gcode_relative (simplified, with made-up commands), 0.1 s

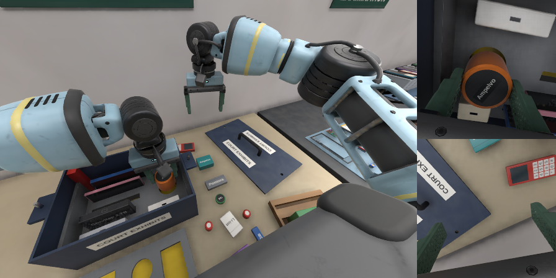R 608 -195 1042, 0 0 -100, 26 97 0, 104. L 459 1 939, 1 0 -100, 4 100 0, 55. Base. Head -23 43. Camera 194 -32 1307, 67 -29 -68, -39 -92 0

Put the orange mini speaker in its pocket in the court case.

T2 G91 G1 X0.0 Y-0.2 Z-4.1 A0.0 B0.0 C0.0 S45.5
